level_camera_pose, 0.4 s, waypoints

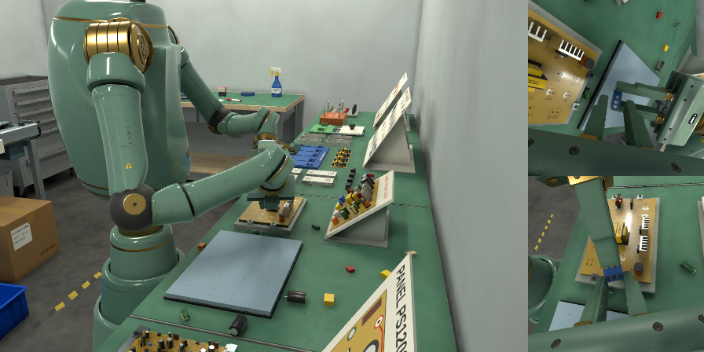R 11 417 1005, -4 71 71, 100 0 5, 22. L 10 394 1040, 4 70 -71, 4 -71 -70, 23. Base. Camera 1306, 0 32 95, 100 0 0
R503604501496571571600500505022 L503598510504570429504429430023 B500500500

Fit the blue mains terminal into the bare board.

R503604501496571571600500505016 L502601507504571430503430429023
